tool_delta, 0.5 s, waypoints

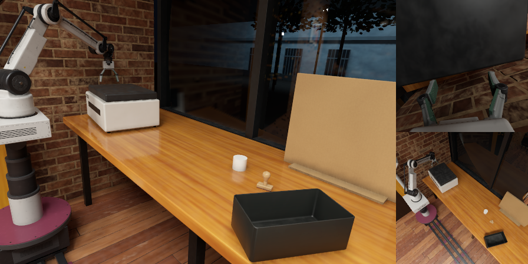R -691 248 2049, 1 100 0, -87 0 -50, 113. Base. Camera 519, 1 30 96, 100 -5 0

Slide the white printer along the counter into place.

R497510546499500494500 B500500500
